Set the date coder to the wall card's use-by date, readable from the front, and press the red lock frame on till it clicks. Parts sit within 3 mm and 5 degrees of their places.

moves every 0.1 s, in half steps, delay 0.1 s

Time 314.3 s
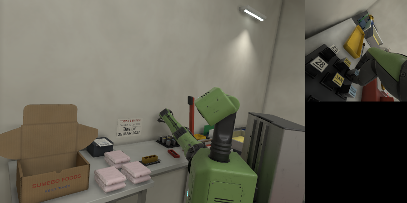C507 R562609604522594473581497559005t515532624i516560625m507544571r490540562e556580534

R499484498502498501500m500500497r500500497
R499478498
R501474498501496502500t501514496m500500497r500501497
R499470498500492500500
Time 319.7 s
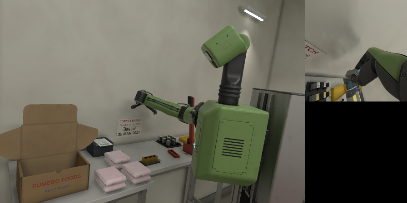C507 R512553588558570542489456589005t515532624i516560626m507544563r490542556e558545533

R499458498e500458500
R499456498e500456500
R500456500e500456500
R500454500e500456500
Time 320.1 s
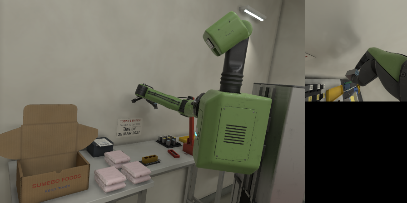C507 R512543588558570542489456589005t515532624i516560626m507544563r490542556e558536533

R500456500e500456500
R499454498e500456500
R499456498e500458500
R498458501e500458500
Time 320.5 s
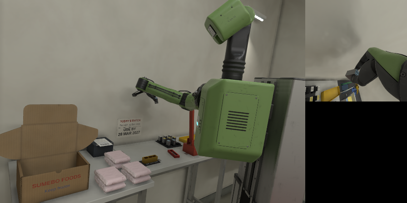C507 R512534588558570542489456589005t515532624i516560626m507544563r490542556e558526533

R498456501e500456500
R499452498e500454500
R499454498e500454500
R500460500e500458500
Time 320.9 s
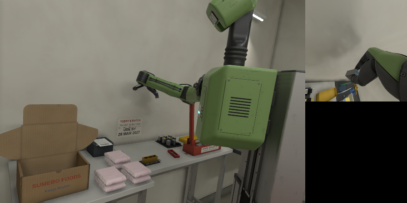C507 R512525588558570542489456589005t515532624i516560626m507544563r490542556e558519533

R500468500e502462499
R500476500e500472500
R499484498e500484500
R499492498
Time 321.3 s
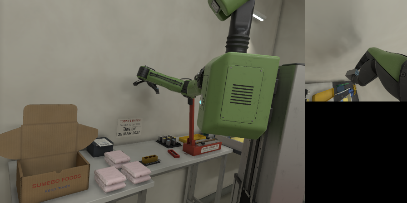C507 R512519588558569542489456589005t515532624i516560626m507544563r490542556e558510533

hold
hold
R500496500
hold
hold
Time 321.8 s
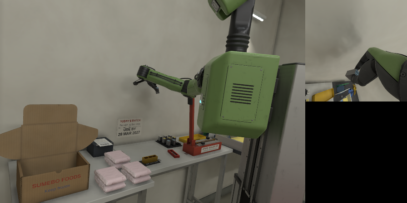C507 R512518588558569542489456589005t515532624i516560626m507544563r490542556e558510533

R494508493500498500500
R487524485499494498500
R482544474498490499500
R478560465496488499500
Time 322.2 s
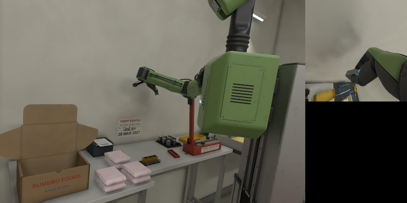C507 R510524585557569544485456589005t515532624i516560626m507544563r490542556e558512532

R477572453496486499500
R478582444494482500500
R484586436493482498500
R491584430492480500500
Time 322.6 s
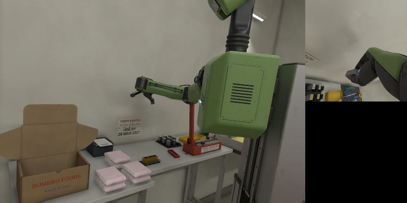C507 R505541574552571548473460588005t515532624i516560626m507544563r490542556e561521530

R496582426492480500500
R503578422490480501500
R509576421488482503500
R514574417485482504500
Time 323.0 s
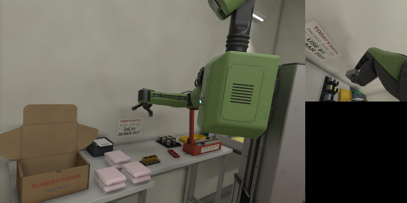C507 R506558558544574550461465585005t515532624i516560626m507544563r490542556e567528528

R518570416483482505500
R523568417483482505500
R525566418481482505500
R527568418476482504500
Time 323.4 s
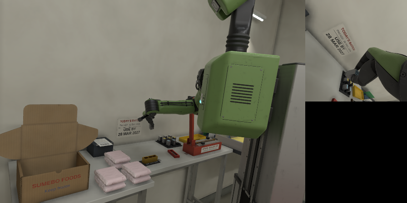C507 R511574540535582546450474583005t515532624i516560626m507544563r490542556e575533525

R526566422474482505500
R525564431474484505500
R520562445476486504500
R514558461480490503500
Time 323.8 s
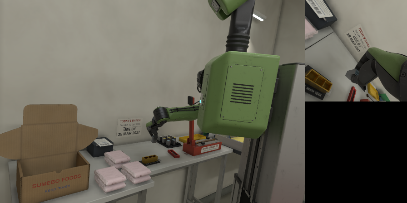C507 R516588525527590535441487579005t515532624i516560626m507544563r490542556e585536521

R506552478484494502500
R502544491487498499500
R499532498
R500522500496500499500
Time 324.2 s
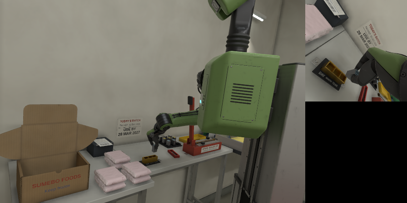C507 R517597522526593528439494579005t515532624i516560626m507544563r490542556e588540517

R500512500
R500504500498500501500
hold
R500500500
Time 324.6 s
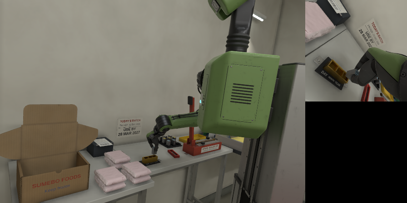C507 R517599522525593527438494579005t515532624i516560626m507544563r490542556e589540516

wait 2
R504506499
R506512498498498501500
R504514499496498499500
R500514500
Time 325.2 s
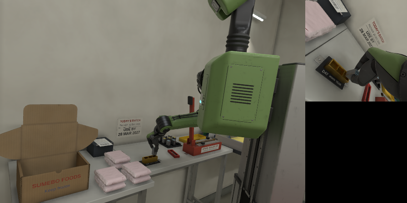C507 R518601522525593526438495578005t515532624i516560626m507544563r490542556e590540516

R498512501
R500512500498500501500
R500512500498500501500
R500512500498500501500
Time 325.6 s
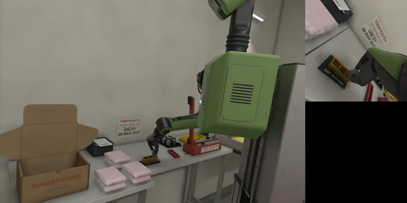C507 R518604523525594524438497578005t515532624i516560626m507544563r490542556e590542515

R500510500498500501500
R500508500
hold
hold
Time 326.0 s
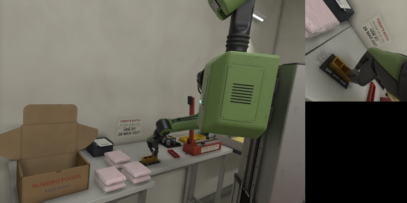C507 R518606523525594523438498578005t515532624i516560626m507544563r490542556e590543514

Rt501511497i502489497m500501500r500501500
Rt500504499i500496499r500501500
R500498500t500499500i500501500m500499500r500499500
R500496500t500498500i500502500m500499500r500499500
Rt500497500i500503500
R499496498t500496500i499504500
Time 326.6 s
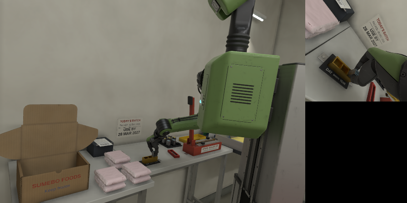C507 R518605523525594523438498578008t515530624i515562626m507544563r490542556e590542514

R499492498502500499500t500495500i499506499m500498503r500499504
R499484498m500500506r500499505
R500476500504500501500t500498500i500503500m500500506r500499505
R501470498504502501500m500500504r500499506
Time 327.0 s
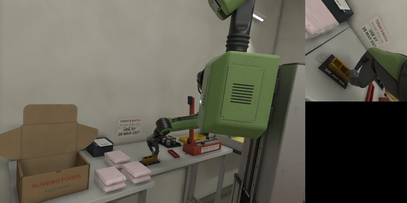C507 R517603522525594524438496578015t515525624i515568625m507543567r490541560e590541516

R502464491505506503500m499502504r500499505
R502460485504508505500m499501504
R502466485502508506500r500500502
R503478487501508504500m500500502
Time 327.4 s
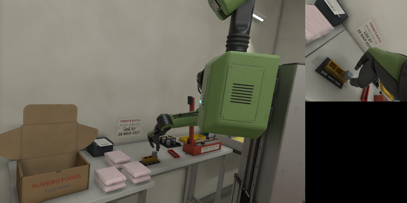C507 R518595520523594527441492581016t514525624i515569626m506544572r490540565e588539518

R500490492m500500502
hold
R500500500
hold
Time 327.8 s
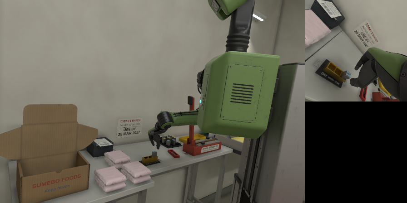C507 R518593519523594526444491582016t514525624i515569626m506543574r490540566e588539517

B500500498
B502500488
B505500471
B507500454
R502500501500502500500 B509500445
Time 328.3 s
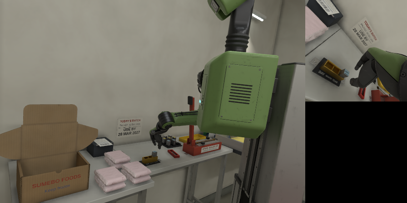C507 R523593522525594525448491585016t514525624i515569626m506543574r490540566e595539516

B509500445
B507500455
B504500473
R498498499
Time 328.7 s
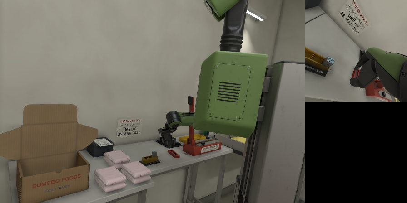C507 R538593530528594521462491592016t514525624i515569626m506543574r490540566e606539514

hold
R498500499
hold
R500500500
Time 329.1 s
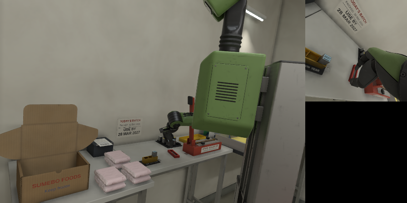C507 R538593530528594520463491592016t514525624i515569626m506543574r490540566e606540513

hold
hold
R497502513502506501500
R495504528504512505500
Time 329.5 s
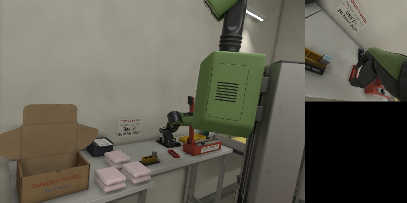C507 R538593531528594520464491593016t514525624i515569626m506544574r490540566e606540514

R491508542507520509500
R490508555508524512500
R489508565510528514500
R489508574511532516500
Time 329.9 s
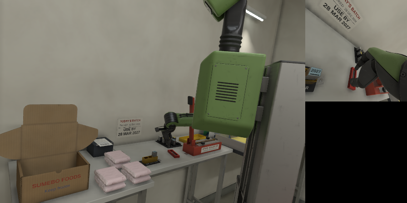C507 R535595542524595521482483597016t514525624i515569626m506544574r490540566e602541515

R492508577511532518500
R492506577511532518500
R494504576511532518500
R495504574512532520500
